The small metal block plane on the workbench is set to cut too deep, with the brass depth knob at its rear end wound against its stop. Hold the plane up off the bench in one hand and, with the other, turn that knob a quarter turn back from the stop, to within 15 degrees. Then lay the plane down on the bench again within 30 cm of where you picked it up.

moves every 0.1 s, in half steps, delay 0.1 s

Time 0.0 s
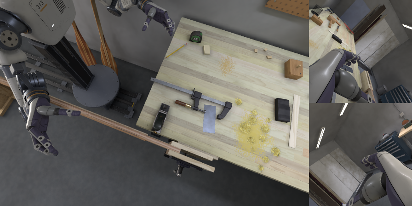C573 R438619266594503466467475409096t515488623i521606624m504606625r487607622l472604602e358695297 L505647379493504400400502508096t515512623i521394624m504394625r487393622l472396602e442703472

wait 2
Li501500500r500511501l500502501
Li502500500m501500500r500542494l502524507
Li502500500m502500500r502563467l506554496
Lr503551448l507561468
Ll505539455
Ll501511465
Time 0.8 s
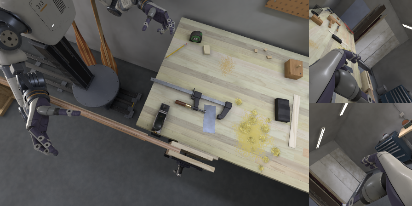C573 R438619266594503466467475409096t515488623i521606624m504606625r487607622l472604602e358695297 L505647379493504400400502508096t515512623i523394624m506394625r490460581l478459586e442703472

Ll500500486
Lr500499495l501500495
Rm500498500 Ll501499496
Ri498500500m500481499r500489501l500498501 Lr500500498l501500498
Ri496500500m500456485r500458494l502476507 Lr500500499l500499499
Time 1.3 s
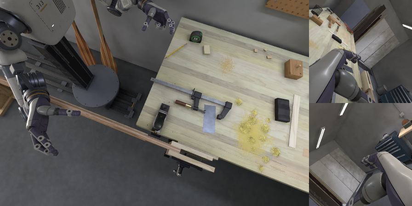C573 R438619266594503466467475409096t515488623i521606624m504605625r487606622l472604602e358695297 L505647379493504400400502508096t515512623i523394624m506394625r490460567l479461560e442703472

Ri495500500m502445462r502437467l506446496
Rm502459456r503449447l507439468
Ri498500500m502482469r502477457l505461455
Rl501489465
Rm500499494l500500486
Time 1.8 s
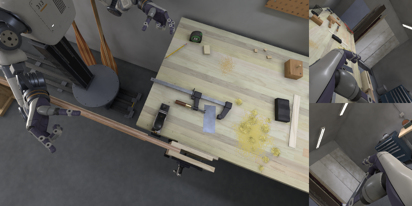C573 R438619266594503466467475409072t515488623i516605624m506543579r490539571l479538566e358695297 L505647379493504400400502508096t515512623i523394624m506394625r490460566l479461560e442703472

Rm500500495r500500498l501500496
Rr500500498l501500498 B505500500
Rr500500498l501500498 B518500500
Rr500500498 B534500500
Rr500500498l500500499 B547499500
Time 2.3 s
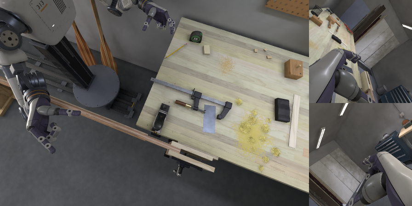C573 R440618265594502466467475409072t515488623i515605624m506543574r490539569l479538561e364695295 L507646378493504400400503507096t515512623i523394624m506394625r490460566l479461560e448703470

B555499500
Rr500501499l500501499 B554500500
Rr500501499 B545500499
B530499499
B513500500
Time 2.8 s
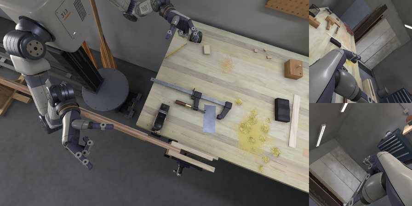C573 R467619255594503465467475409072t515488623i515605624m506543574r490540567l479539560e387695286 L534648368492504400400502508096t515512623i523394624m506394625r490460566l479461560e471703461

hold
hold
hold
hold
hold
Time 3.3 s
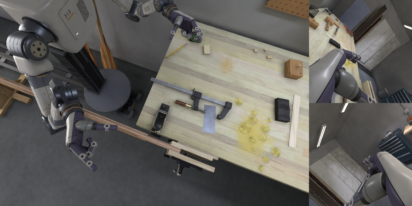C573 R467619255594503465467475409072t515488623i515605624m506543574r490540566l479539560e387695286 L534647368492504400400502508096t515512623i523394624m506394625r490460566l479461560e471703461

hold
hold
hold
hold
hold
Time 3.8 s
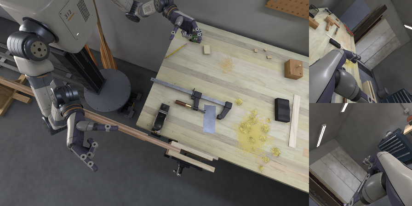C573 R467619255594503465467475409072t515488623i515605624m506543574r490540566l479539560e387695286 L534647368492504400400502508096t515512623i523394624m506394625r490460566l479461560e471703461

Rt500511501i500489501 L498512482506502501500t500489501i500514501m500512500
L492526462513506501500
Rt500513501i500487500 L487542434521512503500t500493501i501506500m500512500
Rt500510497i499487489 L486552418528516503500t500495500i501502500
Rt500511490i500486484 L488554407533516502500t500495501i500502500m500501500l500500499
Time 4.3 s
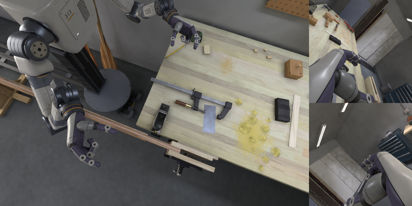C573 R467619255594503465467475409052t515501624i515591625m506543574r490540566l479539560e387695286 L532653358487514402401500513081t515502624i524406625m506407625r490460566l479461560e475702456

Rt501513483i501489485 L487554405535516498500t500487501i499507501m500503500r500500498l500500498
Ri502490492 L484554405537518497500t500497500i500501500r500500499l500500499
Rt501511491i502490497 L482554409535518495500t500491500i500504500m500506499r500500498l500500498e541464446
Rt501511497i501494499 L480552410535516495500t500505499i500497499m500499500r500500501l500500501e549452455
Ri500495500 L477554412536514493500e554442462
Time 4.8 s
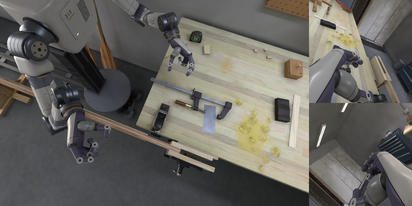C573 R467619255594503465467475409021t517521607i517570607m506543574r490540566l479539560e388695286 L527670333472545415404495529065t515492625i523411626m506412625r490460565l479461558e486693443

Rt499501499i500495499m500500499r500500499l500500499 L472558412535512488500i500497500e548442456
Rt499497500i500498500m500500501l500500499 L469562415536510485500e527456441
Rt500499500m500500501l501500500 L464566418535508484500
Rt501503500l500500501 L460566423534506482500
Rt501505498i501495498m500500499l500500499 L463566434528504484500
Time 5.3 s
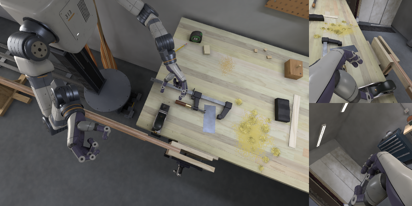C573 R467619255594503465467475409018t517523607i517567607m506543574r490540566l479539559e388695286 L520685315472570434407496535074t515498624i523408625m506409625r490460566l479461560e491683428

Rt501511496i502489495m500500497r500500497l500500497 L469558446523500487500
Rt500501500i500501500m500501500r500500501l501500500 L477546462517500489500
Ri499505502r500500501l500500501 L485532474512500492500e500486476
Rm500500502l500500502 L494518487e506486491
Rt500498501 L499506496502498499500e504492499
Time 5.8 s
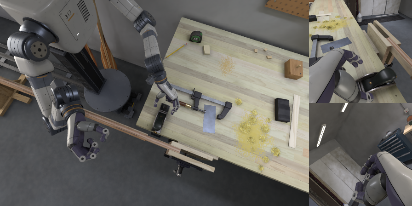C573 R467619255594503465467475409013t517528606i518566607m506544574r490540566l479539559e388695286 L514698304479582447407500536074t515498624i523408626m506409625r490460566l479461560e490681419

L500500500
hold
hold
L497510492t500496500i500501500m500501500e504494499
L493524483t500489500i500505500m500505499r500500498l500500498e508486494
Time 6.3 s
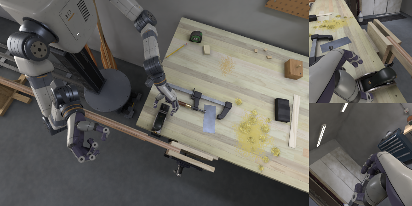C573 R467619255594503465467475409014t517526606i517567607m506543574r490540566l478539560e387695286 L514698303480582446406500535073t515497624i523409626m506409625r490460566l479461560e490680418

L488540472500502500500t500495500i500502500m500502500r499500500l501500500e509478489
L487550466t500488500i500506500m500507500r500499498l500500498e508476483
L488548467t500498500i500501500m500502500r500500501l500500501e504478481
L489540473t500492500i500505500m500505500r500500499l500500499e502482482
L492528481t500505500i500502500m501500500r500500501l500500501e502484484
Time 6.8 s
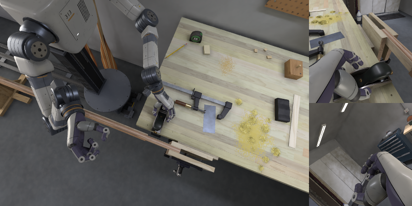C573 R467619255594503465467475409014t517526606i517567607m506543574r490540566l478539560e388695286 L511709296479582447407500536056t515486624i523414626m506415625r490460565l478461559e491675414

L494520487r500500501e501488490
L498510494m500499500
Ll501500501
hold
L500504500500500500500t500495500i500504500m500505500
hold
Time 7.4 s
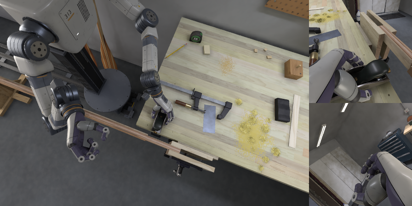C573 R467619255594503465467475409014t517526606i517567607m506543574r490540566l478539560e387695286 L510711294479582447407500536060t515491624i523416626m506415625r490460566l479461560e492673412

Lt500495500i500505500m500505500
Lt500496500i500505500m500505500
Lt500496500i500505500m500505500
Lt500496500i500501500m500501500
Lt500494499i500503499m500503499
Lt501479496i499511498m500510497r500499498l500500498
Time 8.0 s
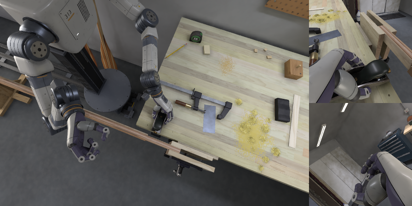C573 R467619255594503465467475409014t517526606i517567607m506543574r490540566l478539560e387695286 L510711294480582447407500536045t515483624i523423625m506423625r490459565l479461559e492673412

Lt503466490i499518496m500517495r500500497
Lt503463488i498519496m499518494l500500497
Lt503462487i498521495m499519494r500500497
Lt503462488r500500497l501500497
Lr500500497
Lr500500497l500500498
Lr500500497l500500498
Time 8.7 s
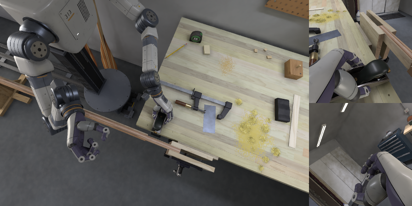C573 R467619255594503465467475409014t517526606i517567607m506543574r490540566l478539560e387695286 L510711294479582447407500536044t515482624i523424625m506424625r490460560l479461555e492673412

hold
L501494502r500499498l500499498e507492503
L503480501e517474503
L507458503
L513430505497502499500i499520496r499499499l500499499
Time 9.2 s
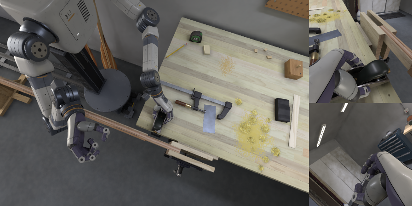C573 R468619255594503465467475409014t517526606i517567607m506543574r490540566l478539560e387695286 L511709294479582447407500536044t514482624i523424625m506424625r491459558l479459552e494670413

L523414516496508493500
L538410525494518484500
L548420533491526480500t505462487r500499499l500499499
L552430535487530477500
R511502505497498502500 L552440538483528475500
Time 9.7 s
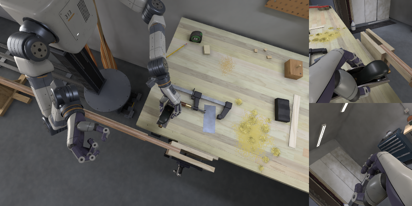C573 R468619255594503466467475409014t517526606i517567607m506543574r490540566l478539560e387695286 L520690300481581445415514550044t514483624i523424625m506424625r490458556l478458551e502662422

R528504510494494506500 L550444539480526475500
R554506516489490512500 L550446541478522474500e522482562
R579506521485486520500 L548448543476518475500e520480561
R596506527481482525500 L546452544474516476500
R601506531479482526500 L542452544472514476500
